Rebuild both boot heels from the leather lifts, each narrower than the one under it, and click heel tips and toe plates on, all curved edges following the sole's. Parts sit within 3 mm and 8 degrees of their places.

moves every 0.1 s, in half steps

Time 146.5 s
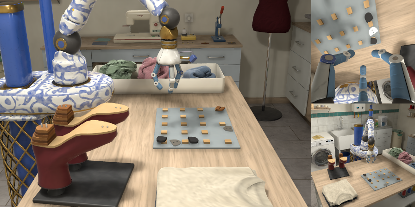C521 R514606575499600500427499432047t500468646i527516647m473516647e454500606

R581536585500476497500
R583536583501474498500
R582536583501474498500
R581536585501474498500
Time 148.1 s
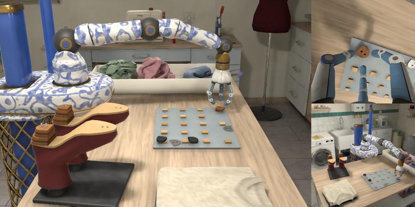C521 R571643634499600500477499403047t500468646i527516647m473516647e493561628

hold
hold
R501500498
R501504498
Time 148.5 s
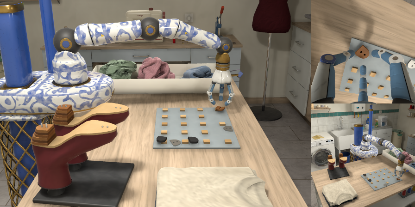C521 R572643634500600500477500403047t500468646i527516647m473516647e493561628

R498520499498498499500
R498532499
R500534500
R500528500t500503500i497498500m504498500
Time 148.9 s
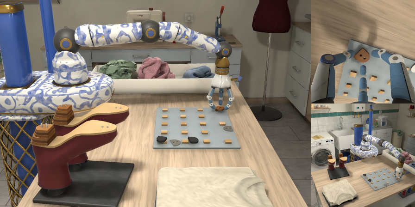C521 R572649634500600499478499402047t500468646i527516647m473516647e494565628

R500516500t500509500i496497500m505497500
Rt500506501i496497500
Rt500504500i496497500m505497500
Rt500503500i496498500m501499500
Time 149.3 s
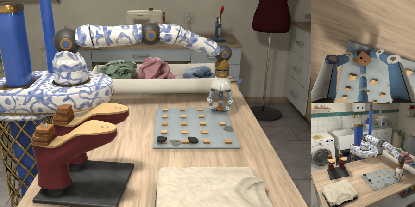C521 R572651634500600499478499402037t500474647i523513647m477513647e494566628

Rt500503499i497499499m504498498
Rt500506498i493496497m508495496
R500496500t500509496i490494495m513492494
R500480500i490494495
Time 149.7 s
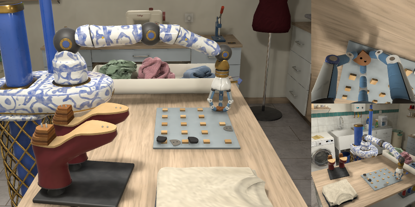C521 R572651634500600499478499402033t500476646i522512646m478513646e494566628

R495460496500502500500
R481436483500504500500i490495496
R464418465500506500500
R443420446499512502500t500509497i489494496m512492495e464370468
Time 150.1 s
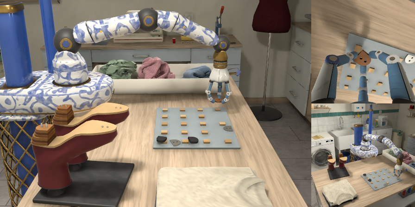C521 R568638630501600499475499403033t500476646i521512646m479513646e491548626

R428430433500518503500t500511496i487493495m514491494e455378463
R421440425500520503500t500512495i485492493m516490492e448392466
R418446423499522502500
R418452420500522503500
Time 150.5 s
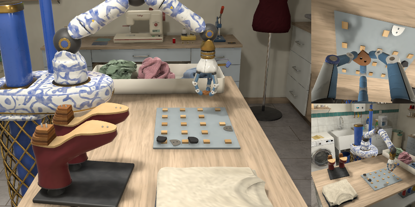C521 R551625614501600499461500408032t500477646i521512646m479512646e479523619

R416458418500522503500
R416462418500522503500
R416462418500522503500
R416462416499522502500
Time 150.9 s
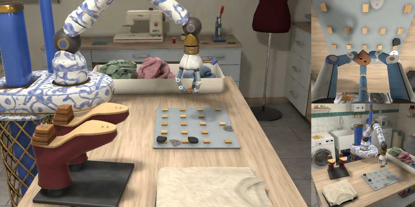C521 R532616597501600500446500416032t500477646i521512646m479512646e466508612

R416462416498522503500
R416464418499522504500
R416464418500522503500
R415464417500522503500
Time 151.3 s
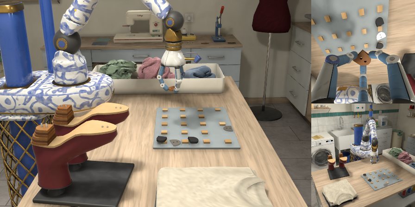C521 R514608578500600499433500426032t500477646i521512646m479512646e453499607

R416464416500522503500
R417464417499522502500
R418464417499522502500
R416464418500522503500
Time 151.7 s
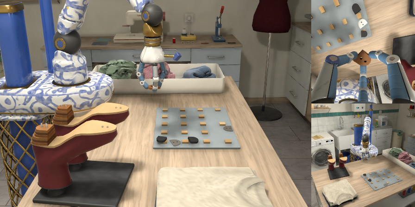C521 R495600560500600500421500438032t500477646i521512646m479512646e442494604

R416466416500522503500
R416468416499520502500
R416470416499520502500
R416472416499522502500
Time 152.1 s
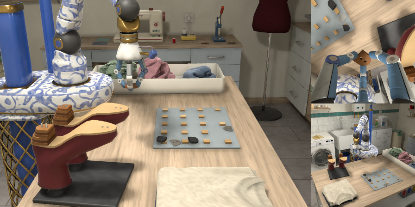C521 R476593542500600500412500452032t500477646i521512646m479512646e435492601

R416480416499522502500
R416488416499522502500
R413494416499522502500t500511496i486494494m513491494
R412498415500522500500t500512495i485493493m515490493
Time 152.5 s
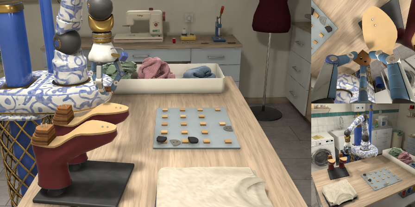C521 R456590523499600500405499468032t500477646i521512646m479512646e433494593

R413498413500522500500e494520445
R414500414499522502500i485493493e492524441
R414502414499520502500
R414504414497520500500
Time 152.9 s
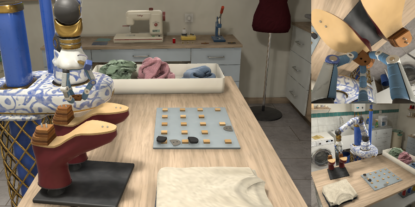C521 R437589504499600501401499484032t500477646i521512646m478512646e432499580

R416508418497518500500
R428516430497514500500
R442520444497508500500
R461514462
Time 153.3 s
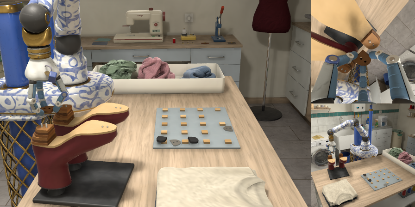C521 R422592490499600500400499494032t500477646i521512646m478512646e429508566

R480508480
R493504492t500510496i489495495m513492494
R500500497500500500500t500508497i490495496m511493495
R500500500
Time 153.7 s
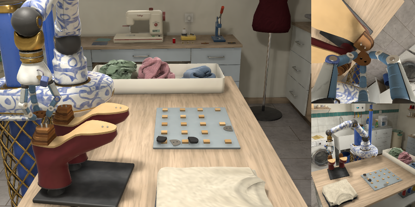C521 R418594486499600500400499494032t500477646i521512646m478512646e428510563

hold
R502500497
R510502487
R514506478500502500500
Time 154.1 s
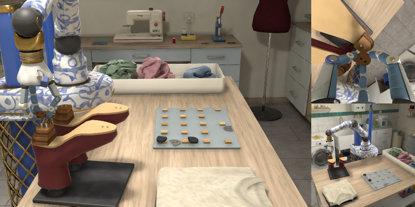C521 R418594484499600500400499494032t500476646i521512646m478512646e428511562

R517510475500502497500
R515514477500502497500
R508514486
R502514497
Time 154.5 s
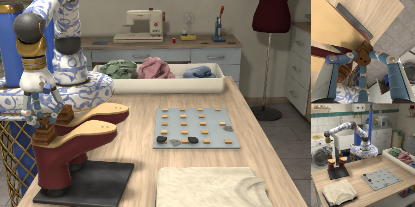C521 R421597480500600500400500496032t500476646i521512646m478512646e429515558

R502512501
R502512501t500506498i494497498m507496497
R500508500t500501500i498499500m502499500
R499504502t500499500i501500500m499500500
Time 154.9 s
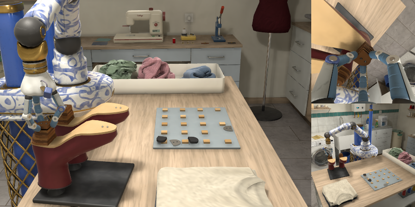C521 R421599480500600500400500496034t500476646i522513646m478513646e429516558

Rt500499500i501501500m499500500
Rt500498499i502501499m498501499
Rt500498500m498501500
Rt500497500i502501500m497502500
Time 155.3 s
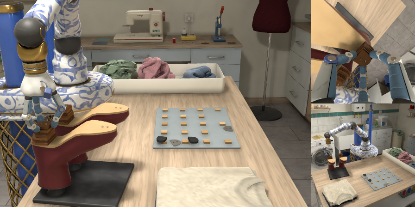C521 R421599480500600500400500496037t500474646i523513646m476514646e429516558

Rt500497500m498501500
R500494500t500497500i502501501
R500480500
R510464507500498500500
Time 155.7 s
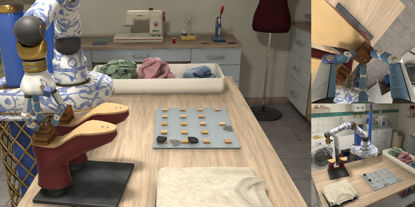C521 R421597480500600500400500496043t500470646i525515646m474515646e429515558

R533454530500494500500i501501500
R554458554500486500500
R572474570500478500500
R582490580502472501500
